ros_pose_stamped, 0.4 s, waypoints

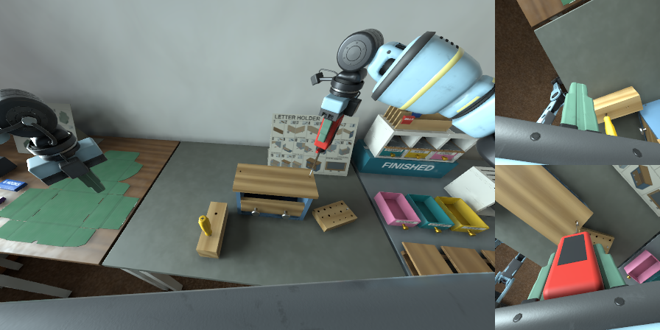R 528 -262 1143, 0 0 -100, 70 -72 0, 42. L 414 376 1076, -1 0 -100, 69 -72 -1, 0. Base. Head -3 45. Camera 123 -4 1424, 71 -4 -70, -5 -100 0
right_pose: {position: {x: 0.5278, y: -0.2620, z: 1.1432}, orientation: {x: 0.927, y: 0.375, z: 0.002, w: 0.001}}
right_gripper: {position: 0.0418}
left_pose: {position: {x: 0.4137, y: 0.3762, z: 1.0765}, orientation: {x: -0.928, y: -0.372, z: 0.002, w: 0.002}}
left_gripper: {position: 0.0000}
base: {forward: 0.0000, left: 0.0000, turn_left: 0.000}
head: {pan: -0.052, tilt: 0.778}

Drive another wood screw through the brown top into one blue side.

right_pose: {position: {x: 0.5252, y: -0.2611, z: 1.1340}, orientation: {x: 0.927, y: 0.375, z: 0.002, w: 0.001}}
right_gripper: {position: 0.0321}
left_pose: {position: {x: 0.4136, y: 0.3763, z: 1.0765}, orientation: {x: -0.928, y: -0.372, z: 0.002, w: 0.002}}
base: {forward: -0.0001, left: -0.0003, turn_left: 0.000}
